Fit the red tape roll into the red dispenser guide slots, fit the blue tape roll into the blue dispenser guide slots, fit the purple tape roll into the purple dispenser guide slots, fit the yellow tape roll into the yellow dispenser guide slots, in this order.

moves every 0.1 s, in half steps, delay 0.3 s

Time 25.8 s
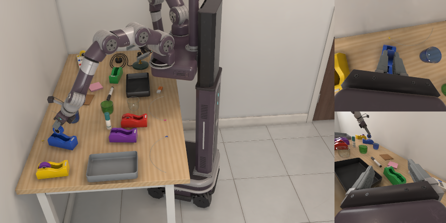C536 R434746732427507433437458565094e474673777 L357756571441578521533500594018e427659588

L496520501
L502516500
L504512501
L502506500
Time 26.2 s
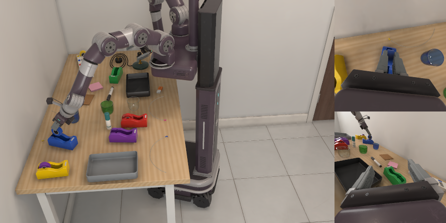C536 R434746732427507433437458565094e474673777 L355760572441578520533500594018e425662588

L502504500
hold
hold
hold
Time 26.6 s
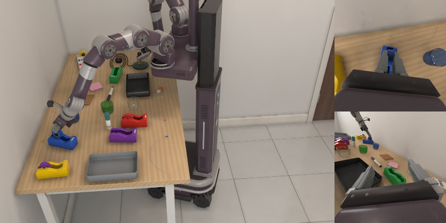C536 R434746732427507433437458565094e474673777 L354763571440578520533500595018e424665588

L493504505
L485510508
L487516506500500500500
L496518501
L502518500
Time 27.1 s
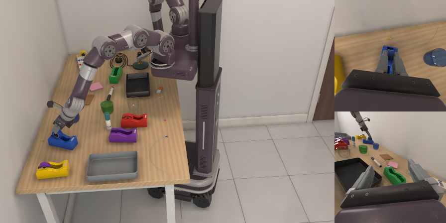C536 R434746732427507433437458565094e474673777 L354764572440578520533500595018e424666588

L502514500
L502506500500500500500
hold
hold
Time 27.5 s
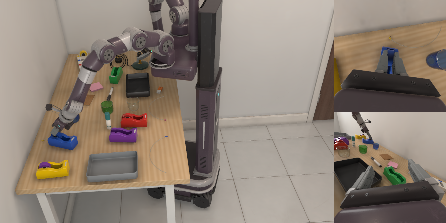C536 R434746732427507433437458565094e474673777 L352767572441578520533500594018e422670588

L502500500500500500528
hold
hold
hold
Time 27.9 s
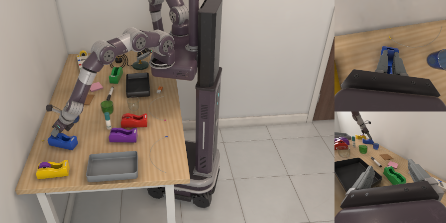C536 R434746732427507433437458565094e474673777 L352769572441578521533500594018e422671588

L504494503
L504484503
L502468500
L502448500
